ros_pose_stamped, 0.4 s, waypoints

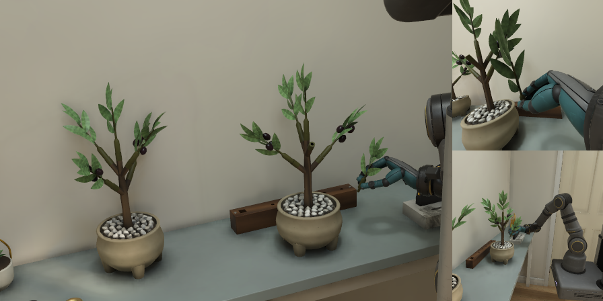R 459 -83 132, 37 85 -37, 89 -22 41, 5, tips 13 30 105, 17 47 106, 4 48 106. Base. Camera -599 711 728, 85 -38 -36, -44 -90 -7
pose: {position: {x: 0.4590, y: -0.0828, z: 0.1321}, orientation: {x: -0.573, y: -0.595, z: -0.529, w: 0.195}}
gripper: {position: 0.0049}
thumb: {thumb_x: 0.0128, thumb_y: 0.0296, thumb_z: 0.1048}
index: {index_x: 0.0174, index_y: 0.0466, index_z: 0.1059}
middle: {middle_x: 0.0039, middle_y: 0.0477, middle_z: 0.1056}
base: {forward: 0.0000, left: 0.0000, turn_left: 0.000}

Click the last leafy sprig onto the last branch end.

pose: {position: {x: 0.4119, y: -0.0385, z: 0.2208}, orientation: {x: -0.530, y: -0.643, z: -0.544, w: 0.099}}
gripper: {position: 0.0000}
thumb: {thumb_x: 0.0138, thumb_y: 0.0382, thumb_z: 0.1026}
index: {index_x: 0.0174, index_y: 0.0414, index_z: 0.1040}
middle: {middle_x: 0.0039, middle_y: 0.0449, middle_z: 0.1045}
base: {forward: 0.0002, left: 0.0001, turn_left: 0.000}
